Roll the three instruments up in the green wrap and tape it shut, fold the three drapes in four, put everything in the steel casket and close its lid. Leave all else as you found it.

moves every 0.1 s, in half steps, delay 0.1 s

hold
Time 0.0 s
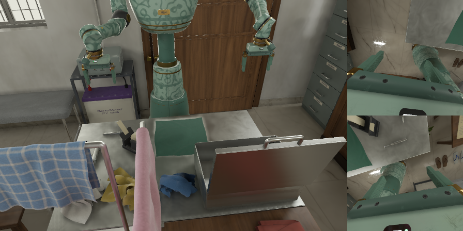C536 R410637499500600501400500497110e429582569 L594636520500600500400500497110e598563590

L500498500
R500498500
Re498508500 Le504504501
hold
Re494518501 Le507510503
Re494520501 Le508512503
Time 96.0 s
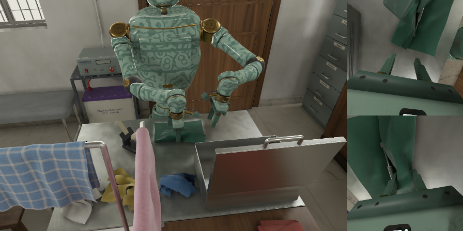C536 R496695465500600500509500400038e443647514 L536678472472596498491499600050e596634529

R500478500
R500474500
R500472502500500500503
R500472502
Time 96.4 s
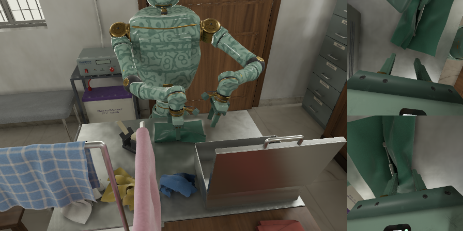C536 R496691465500600500509500400038e443646513 L536678472472596498491499600050e596634529

R500476500
R500484500
hold
hold
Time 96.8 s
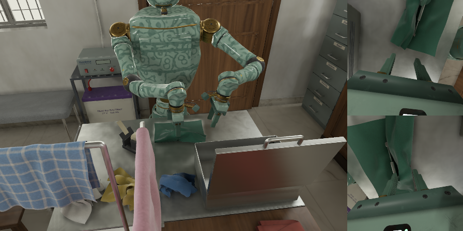C536 R496687465500600500509500400041e443645512 L536678472472596498491499600050e596634529

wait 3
R505504507500502500516
R512508510500504500533
R516508512500506500500
R514510512500506500500
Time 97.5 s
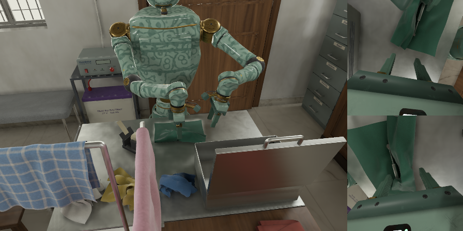C536 R498688467500600500507500400074e444645512 L536678472472596498491499600050e596634529

R507518507500504500500
R503524504
R500528502
R500526500
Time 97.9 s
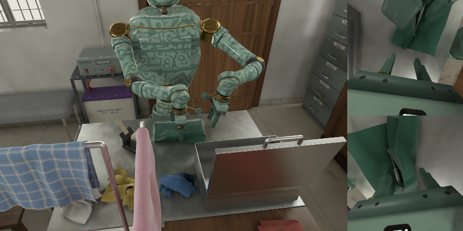C536 R500693468500600500505500400074e445646514 L536678472472596498491499600050e596634529

R500516500
hold
hold
hold
R500500500
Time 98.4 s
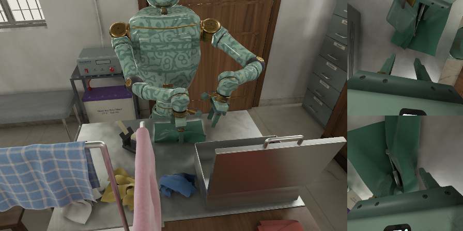C536 R500696468500600500505500400074e445647514 L536678472472596498491499600050e596634529

R500502500
R500504500500502500500
R500506502
R500504502
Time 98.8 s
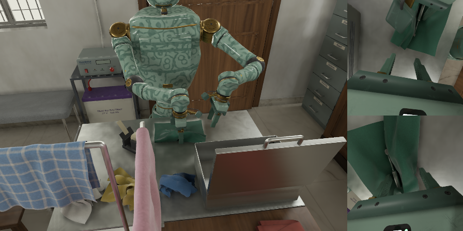C536 R500696468500600500504500400074e445647514 L536678472472596498491499600050e596634529

hold
hold
R500500500500500500497
hold
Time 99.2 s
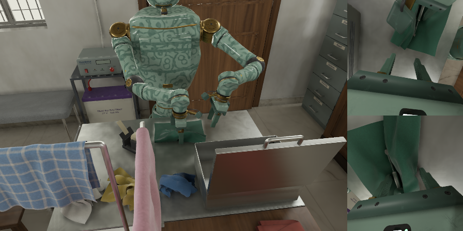C536 R500697468500600500504500400072e445647515 L536678472472596498491499600050e596634529

hold
R500498502500500500497
hold
R500498502500500500497
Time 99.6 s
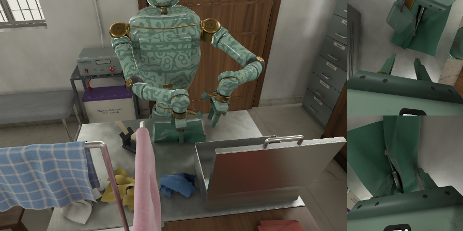C536 R500697468500600500504500400068e445647515 L536678472472596498491499600050e596634529

hold
hold
R498500500500500500497
hold
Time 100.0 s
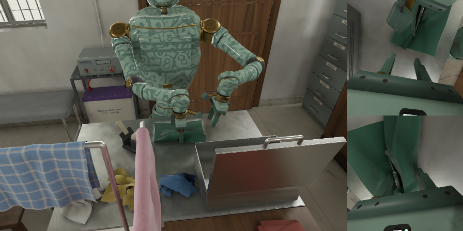C536 R500697468500600500504500400062e445647515 L536678472472596498491499600050e596634529

R500498500500500500497
R500498502
hold
hold
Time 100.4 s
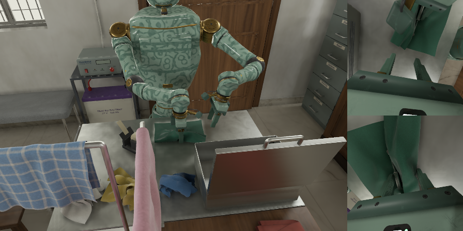C536 R500697468500600500504500400059e445647515 L536678472472596498491499600050e596634529

R500498500500500500497
hold
R500498500500500500497
hold
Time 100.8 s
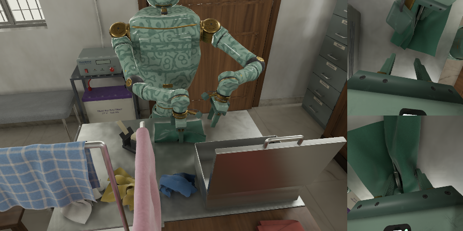C536 R500697468500600500504500400053e445647515 L536678472472596498491499600050e596634529

R500500500500500500497
R500500498
R499498496498500500497
hold
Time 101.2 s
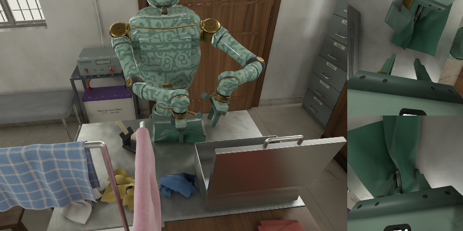C536 R500697467500600500504500400047e446647514 L536678472472596498491499600050e596634529

R500500498500500500497
R500500498
R500498498500500500497
R499498496
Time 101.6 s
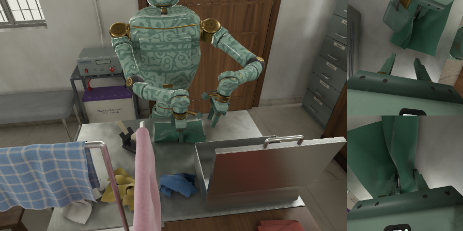C536 R500697467500600500504500400041e446646514 L536678472472596498491499600050e596634529

R499498496500500500497
hold
R500500498500500498497
hold
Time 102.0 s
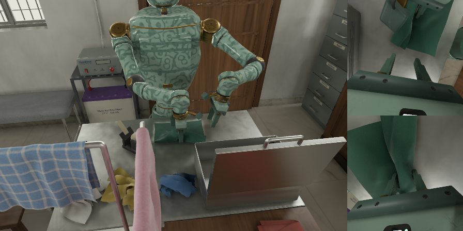C536 R500697466500600500504500400035e446646514 L536678472472596498491499600050e596634529

R500498500500500500497
R500498500
R500498500500500500497
hold
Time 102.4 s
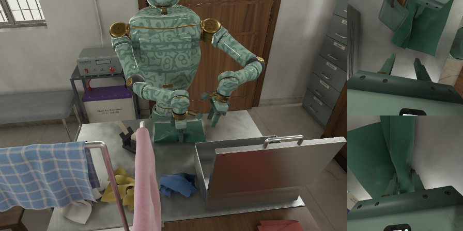C536 R500697466500600500504500400030e446646514 L536678472472596498491499600050e596634529

R500500500498500500497
hold
hold
hold
R498500502500500500490
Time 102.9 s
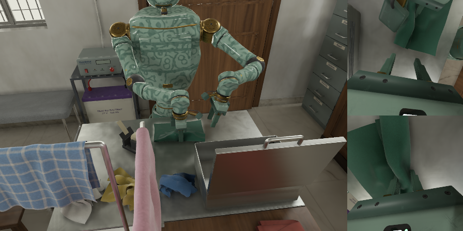C536 R500697465500600500504500400028e446646514 L536678472472596498491499600050e596634529

R498500502500500500490
R500500500500500500490
R500500500500500500490
R500500500500500500490
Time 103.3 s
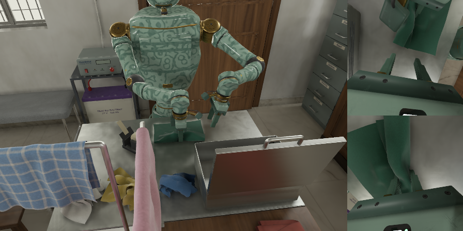C536 R500697466500600500504500400026e446646514 L536678472472596498491499600050e596634529

hold
hold
hold
hold
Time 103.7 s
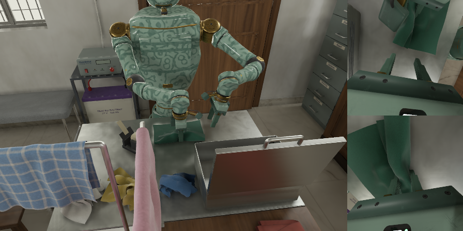C536 R500697466500600500504500400026e446646514 L536678472472596498491499600050e596634529

hold
hold
hold
R500500502498500500500
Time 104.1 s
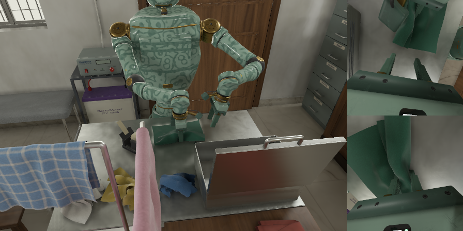C536 R500697466500600500504500400026e446646514 L536678472472596498491499600050e596634529

R500498502490500499500
R498494502482500501500
R498492502478500499500
R501492504478498499490 L500500502500500500503
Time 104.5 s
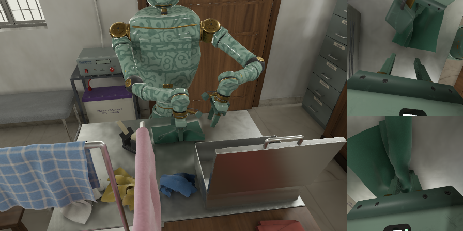C536 R500696466500600495504494400025e444648515 L536678472472596498491499600050e596634529

R501490504475500498490 L501502504497502505500
R499490504471500498490 L501504506495504507503
R499492506469500498500 L501504508495504507500
R501490506469500498500 L501506508493504509503
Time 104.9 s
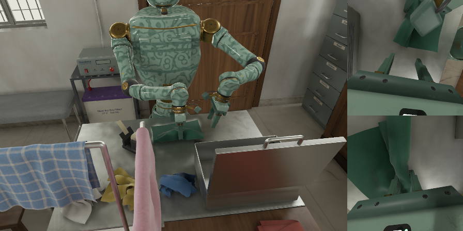C536 R500695466501596473504473404025e438654517 L536679472470595497492501600057e597635531

R501490506469500498500 L501506508493506509500
R501490506469500498500 L501506508493506509507
R499490506469500498500 L501508508494502511500
R499488508469500498500 L499512510492502515507
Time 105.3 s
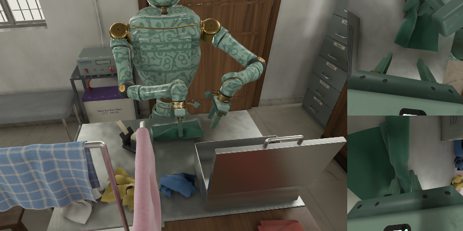C536 R500693467502588452504452413025e433658520 L536680474463593493496505600067e599637535

R499490508470500500500 L498512512492502517500
R501490508470500500500 L499512510492502517506
R499490508469500498500 L499512510492502517500
R499490508469500498500 L499512510492502515504
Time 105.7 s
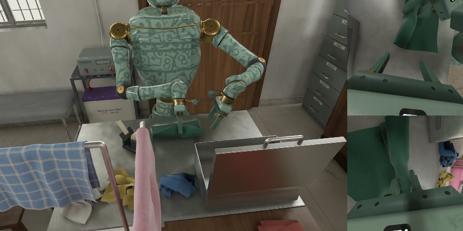C536 R500691469503574433504433426025e429661522 L536683476452587489496510599080e602640542

R499490510471500498500 L497512510492502513500
R499490510471500498500 L497512508494500511503
R499490510471500498500 L497512508497500510500
R499488510471500498500e494502503 L499512508497502510503
